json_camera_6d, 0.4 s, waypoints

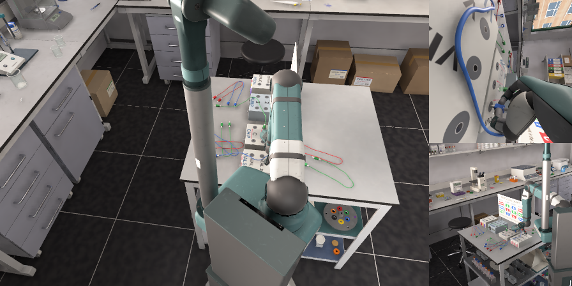R 289 -17 1466, 58 12 80, -58 -63 52, 2, tips 18 34 106, 18 57 108, 7 45 63. Base. Camera 1173, -5 -65 -76
{"arm": {"position": [0.289, -0.017, 1.466], "rotation": [-0.566, 0.770, 0.294, -0.584, -0.626, 0.517], "gripper": 0.002, "thumb": [0.018, 0.034, 0.106], "index": [0.018, 0.057, 0.108], "middle": [0.007, 0.045, 0.063]}, "base": [0.000, 0.000, 0.000]}

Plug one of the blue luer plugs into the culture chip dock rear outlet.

{"arm": {"position": [0.287, -0.013, 1.468], "rotation": [-0.565, 0.771, 0.294, -0.583, -0.625, 0.518], "gripper": 0.000, "thumb": [0.020, 0.050, 0.097], "index": [0.022, 0.041, 0.098], "middle": [0.007, 0.045, 0.063]}, "base": [0.000, 0.000, -0.001]}
